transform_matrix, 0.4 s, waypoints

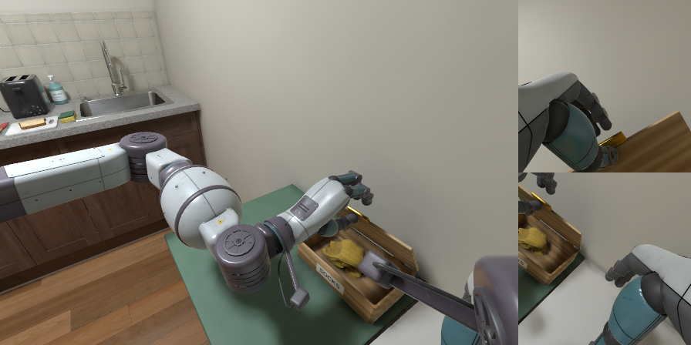R 655 -448 1006, 0 0 -100, 100 0 0, 119, tips 21 -14 152, 30 130 154, 6 130 155. L 804 -227 1016, 87 -11 -47, -47 6 -88, 26, tips 21 -33 153, 30 -80 154, 6 -80 153. Camera 395 -413 1352, 55 65 -51, 75 -66 -3
right matrix: 0.000 1.000 0.000 0.655 1.000 0.000 0.001 -0.448 0.001 0.000 -1.000 1.006; gripper: 0.119; thumb: 0.021 -0.014 0.152; index: 0.030 0.130 0.154; middle: 0.006 0.130 0.155
left matrix: -0.129 -0.467 0.875 0.804 -0.992 0.062 -0.113 -0.227 -0.001 -0.882 -0.471 1.016; gripper: 0.026; thumb: 0.021 -0.033 0.153; index: 0.030 -0.080 0.154; middle: 0.006 -0.080 0.153

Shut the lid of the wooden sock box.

right matrix: 0.000 1.000 0.000 0.655 1.000 0.000 0.000 -0.448 0.000 0.000 -1.000 1.006
left matrix: -0.127 -0.452 0.883 0.798 -0.992 0.058 -0.113 -0.226 0.000 -0.890 -0.456 1.015; gripper: 0.028; thumb: 0.022 -0.034 0.153; index: 0.030 -0.082 0.155; middle: 0.006 -0.082 0.154
